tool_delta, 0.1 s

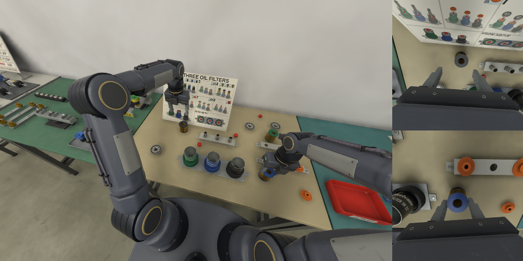R 323 559 231, 0 100 0, 99 0 -16, 51. L -90 469 526, 0 100 0, 97 0 -26, 74. Base. Camera 621, 0 77 64, 100 0 0

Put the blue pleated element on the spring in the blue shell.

R501495467500500500494 L500500500 B500500500
